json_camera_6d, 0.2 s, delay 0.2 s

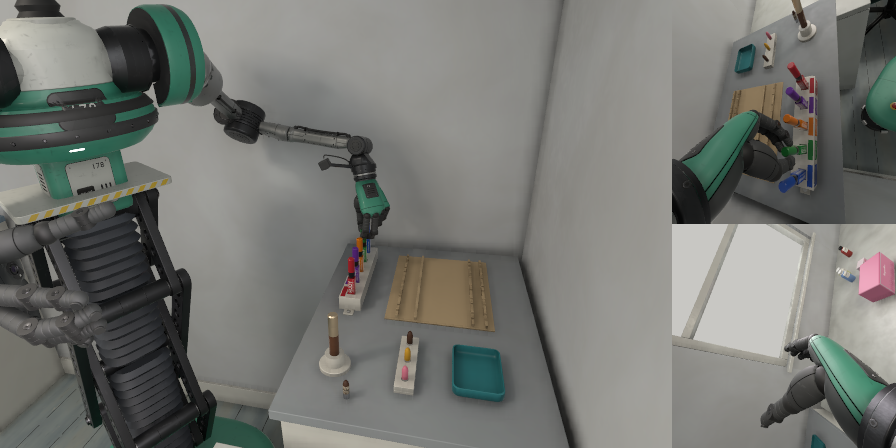R -218 26 382, 97 -25 5, 21 66 -72, 96, tips 15 -12 123, 21 106 124, 4 106 125, -13 107 122, -28 104 102. L 73 19 1135, -5 77 64, -35 -61 71, 12, tips 16 -34 124, 24 -61 125, 6 -60 125, -9 -40 60, -21 -40 54. Base. Camera 610, -4 -91 -42
{"right": {"position": [-0.218, 0.026, 0.382], "rotation": [-0.150, -0.707, -0.691, 0.212, 0.659, -0.721], "gripper": 0.096, "thumb": [0.015, -0.012, 0.123], "index": [0.021, 0.106, 0.124], "middle": [0.004, 0.106, 0.125], "ring": [-0.013, 0.107, 0.122], "little": [-0.028, 0.104, 0.102]}, "left": {"position": [0.073, 0.019, 1.135], "rotation": [-0.935, 0.184, -0.302, -0.350, -0.611, 0.710], "gripper": 0.012, "thumb": [0.016, -0.034, 0.124], "index": [0.024, -0.061, 0.125], "middle": [0.006, -0.060, 0.125], "ring": [-0.009, -0.040, 0.060], "little": [-0.021, -0.040, 0.054]}, "base": [0.000, 0.000, 0.000]}

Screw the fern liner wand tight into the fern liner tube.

{"right": {"position": [-0.219, 0.026, 0.382], "rotation": [-0.151, -0.707, -0.690, 0.212, 0.659, -0.722], "gripper": 0.096, "thumb": [0.015, -0.012, 0.123], "index": [0.021, 0.106, 0.124], "middle": [0.004, 0.106, 0.125], "ring": [-0.013, 0.107, 0.122], "little": [-0.028, 0.104, 0.102]}, "left": {"position": [0.072, 0.020, 1.134], "rotation": [-0.226, 0.420, -0.879, -0.954, -0.279, 0.112], "gripper": 0.019, "thumb": [0.016, -0.030, 0.124], "index": [0.024, -0.065, 0.125], "middle": [0.006, -0.064, 0.125], "ring": [-0.009, -0.040, 0.061], "little": [-0.021, -0.040, 0.055]}, "base": [0.000, 0.000, 0.000]}
